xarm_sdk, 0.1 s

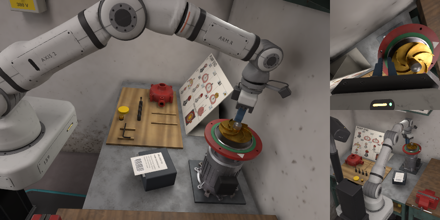R 755 109 250, 0 0 -100, -35 -94 0, 13. Base. Camera 507 -429 637, 1 82 -58, 99 7 11
arm.set_servo_cartesian([755.2, 108.6, 250.1, -179.8, 0.1, -20.5])
arm.set_gripper_position(97)
base.move(0.0, 0.0, 0.0)

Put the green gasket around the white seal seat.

arm.set_servo_cartesian([755.4, 108.6, 274.7, -179.5, -0.3, -20.5])
arm.set_gripper_position(96)
